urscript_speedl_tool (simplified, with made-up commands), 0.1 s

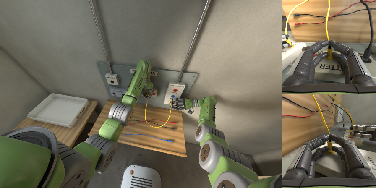R 260 641 454, -91 37 16, -37 -93 2, 0, tips 18 -4 146, 18 5 147, -18 14 146, -18 -8 145. L 51 569 497, 13 99 -4, -96 14 26, 0, tips 19 7 146, 18 -8 147, -18 -8 146, -18 16 145. Base. Head 9 48. Camera 824, 0 74 67, 100 0 0

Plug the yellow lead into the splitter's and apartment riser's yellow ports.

right: speedl(in_tool([-0.014, 0.004, -0.001, 0.00, 0.00, 0.00]), a=5)
right: rq_move(255)
right: set_thumb([0.000, 0.000, 0.000])
right: set_index([0.000, 0.000, 0.000])
right: set_middle([0.000, 0.000, 0.000])
right: set_ring([0.000, 0.000, 0.000])
left: speedl(in_tool([0.000, 0.000, 0.000, 0.00, 0.00, 0.00]), a=5)
left: rq_move(210)
left: set_thumb([0.002, 0.030, 0.006])
left: set_index([0.000, -0.032, 0.005])
left: set_middle([0.000, -0.035, 0.012])
left: set_ring([0.000, 0.024, 0.003])
set_base([0.003, 0.000, -0.01])
set_head([0.00, 0.00])
